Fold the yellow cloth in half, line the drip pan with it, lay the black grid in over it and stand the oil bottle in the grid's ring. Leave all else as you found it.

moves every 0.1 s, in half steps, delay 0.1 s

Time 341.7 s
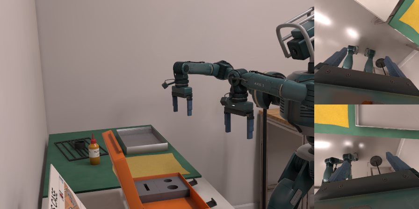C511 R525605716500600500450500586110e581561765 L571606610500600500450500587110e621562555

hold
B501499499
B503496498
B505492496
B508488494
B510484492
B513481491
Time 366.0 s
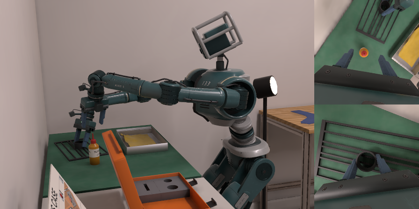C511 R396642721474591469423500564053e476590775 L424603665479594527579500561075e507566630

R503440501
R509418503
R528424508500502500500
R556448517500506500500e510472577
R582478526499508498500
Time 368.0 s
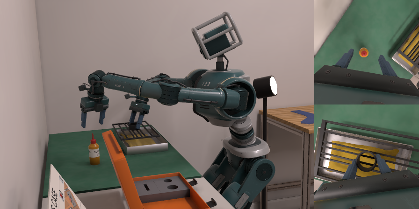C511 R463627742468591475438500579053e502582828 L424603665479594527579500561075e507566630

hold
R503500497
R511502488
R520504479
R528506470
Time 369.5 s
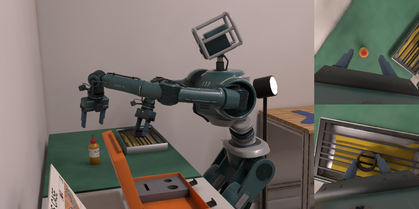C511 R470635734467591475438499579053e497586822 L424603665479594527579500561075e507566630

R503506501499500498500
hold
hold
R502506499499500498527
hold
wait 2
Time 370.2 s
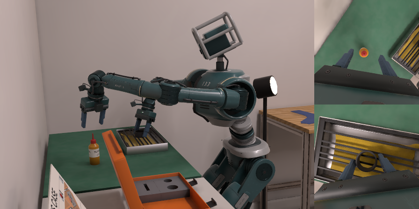C511 R471636734468591475438500579072e497586822 L424603665479594527579500561075e507567630

hold
hold
R498494501 L500506500
R498476501e499484498 L499522498
R498456501e499472503 L501544496
R500436500 L500564494
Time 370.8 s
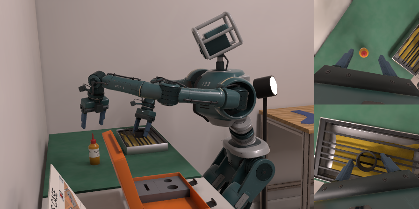C511 R471634734468591475438500579080e497585822 L424605665479594527579500561075e507567630

R500432500 L500576494
R497440499501500502500 L501570496
R499462498 L501564497e505528488
L500558500e499522496
R500494500 L500550500
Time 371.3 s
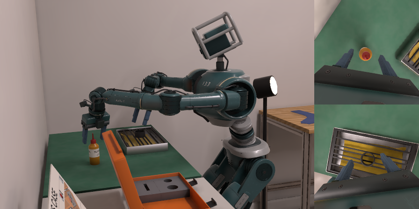C511 R470620734467591475438499579080e496578822 L424622663479594527579500561075e507576626

L500544500
L500530500
R500502500 L500518500
hold
hold
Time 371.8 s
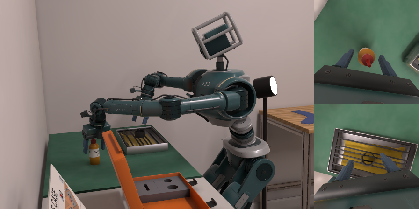C511 R470619734467591475438499579080e496578822 L424632664479594527579500561075e507581626

hold
L500498500500500500460
L500498500500500500460
L500500500500500500460
L500500500500500500460
L500500500500500500460
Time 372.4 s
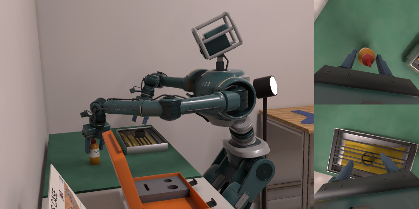C511 R470619734467591475438499579080e496578822 L424632663479594527579500561053e507581626

L500500500500500500460
L500500500500500500490
L500500500500500500490
R498498507 L500494500500500500490
R491494524 L500476500
R481488544 L501450502
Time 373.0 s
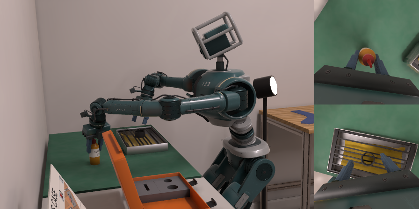C511 R470619735467591475438499579080e496578822 L424632663479594527579500561042e507581626

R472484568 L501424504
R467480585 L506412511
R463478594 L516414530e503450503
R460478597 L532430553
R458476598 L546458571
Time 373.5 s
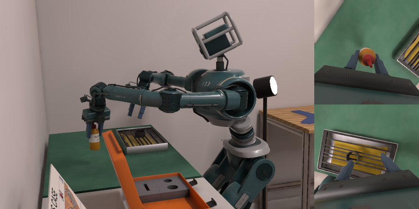C511 R463615752468591475438500579080e510578834 L425613666479594527579500561042e507572626

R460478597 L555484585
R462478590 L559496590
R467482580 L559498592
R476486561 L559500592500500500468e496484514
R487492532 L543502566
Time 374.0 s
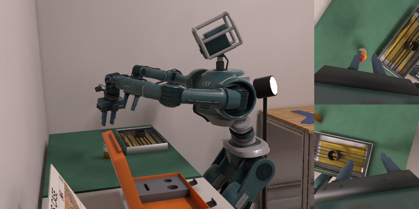C511 R454609776468591475438500578080e523578841 L439608687479594527579500561032e509567625

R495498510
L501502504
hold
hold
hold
